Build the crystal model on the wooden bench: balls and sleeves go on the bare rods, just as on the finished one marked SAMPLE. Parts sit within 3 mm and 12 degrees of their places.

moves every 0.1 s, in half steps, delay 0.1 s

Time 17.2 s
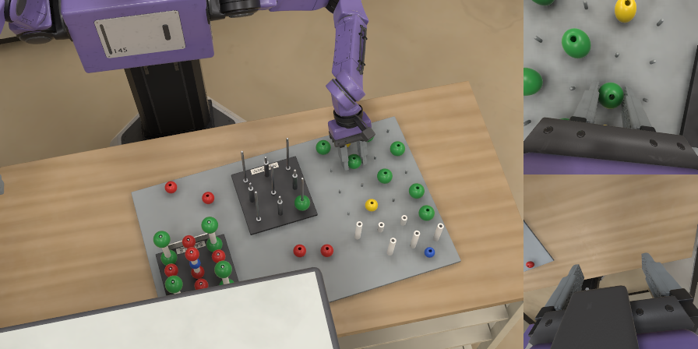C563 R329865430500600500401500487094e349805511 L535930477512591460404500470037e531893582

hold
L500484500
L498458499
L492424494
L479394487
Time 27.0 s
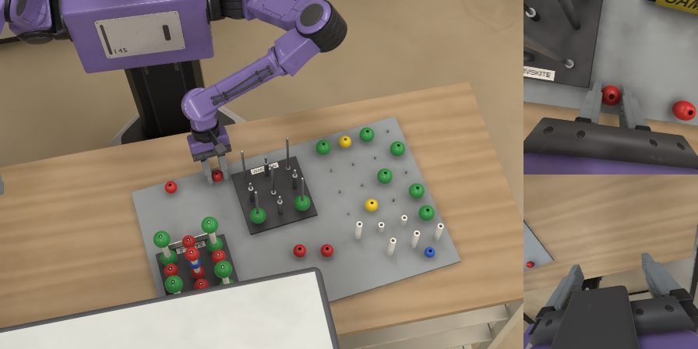C563 R329865430500600500401500487094e349805511 L450930469512591460404500471029e514841515

L500394500
L501374498
L501364498
L511362495
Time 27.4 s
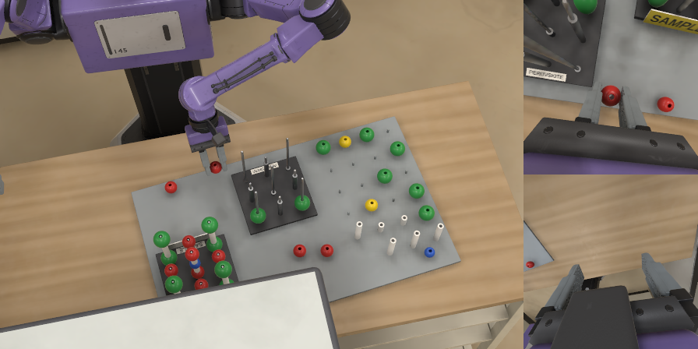C563 R329865430500600500401500487094e349805511 L450916469512591459404500471029e516835521

L527366490
L553376482
L577392472
L599414466
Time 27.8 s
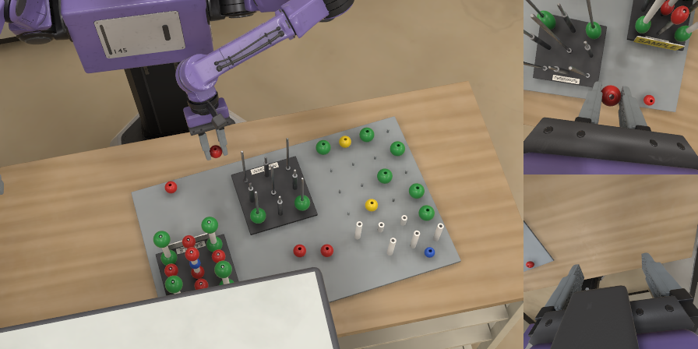C563 R329865430500600500401500487094e349805511 L453896468512591460404500471029e519830530

L614438460
L624464457
L626490454
L611516460
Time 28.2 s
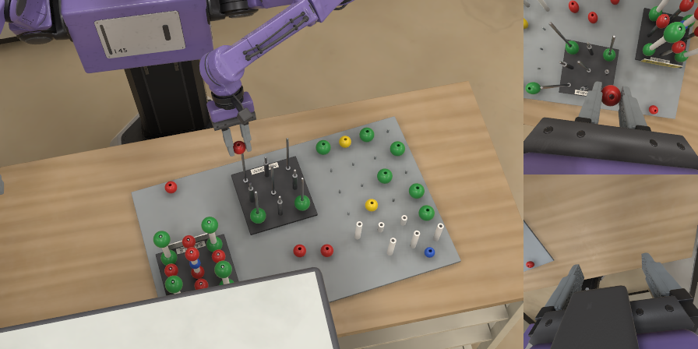C563 R329865430500600500401500487094e349805511 L469884462511591460404499471029e525833540

L583540472
L550544482
L523534492
hold
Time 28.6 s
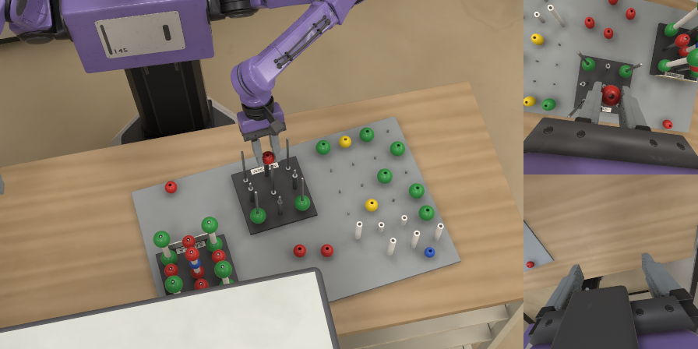C563 R329865430500600500401500487094e349805511 L484888457512591460404499471029e530839544

hold
hold
hold
L502504501
L503506502
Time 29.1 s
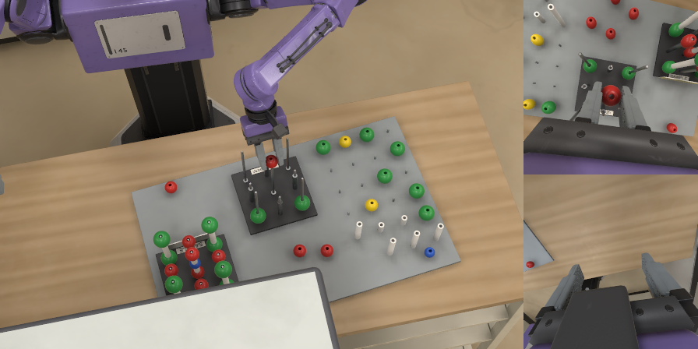C563 R329865430500600500401500487094e349805511 L485890456512591460404500471029e530840544

L503514502
L502524501
L500542500
L500560500
